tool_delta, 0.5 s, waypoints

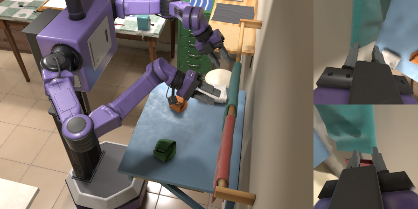R 175 711 765, 89 38 -24, 36 -93 -10, 34. L 231 689 940, 57 81 -15, -78 59 21, 36. Base. Camera 1865, -2 70 72, 100 3 0

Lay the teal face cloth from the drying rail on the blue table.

R500515521490500500500 L503471515502500500500 B500500500
